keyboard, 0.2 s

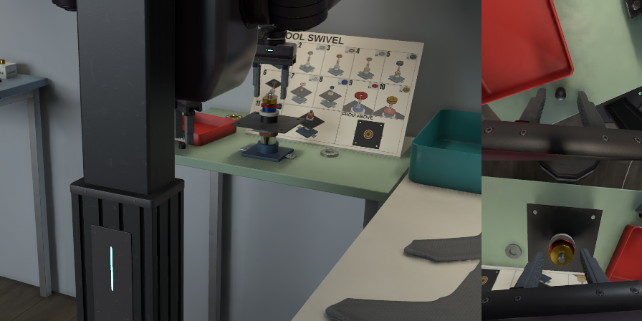R 81 405 1729, 0 100 -1, -96 0 27, 54. L -129 527 1759, 2 100 1, 53 0 -85, 47. Base. Camera 560, 1 32 95, 100 -3 0

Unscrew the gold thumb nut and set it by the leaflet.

R> f10 j1 x30 L> d2 r30 w4 i3 e1 l6 z13
